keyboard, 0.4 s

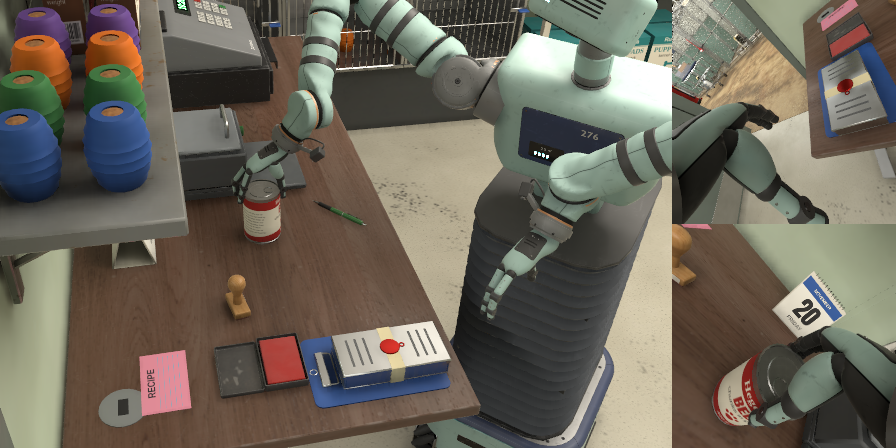R -116 863 1236, 0 100 0, -97 0 -23, 70, tips 13 -1 105, 18 83 106, 3 80 105. L 301 795 885, 0 100 0, 72 0 70, 81, tips 13 20 98, 17 -99 98, 4 -100 99. Camera 961, 2 60 80, 100 -4 0

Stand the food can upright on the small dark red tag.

R> a1 r13 x16 thumb 0 2 -1 index 0 -1 0 middle 0 -1 0
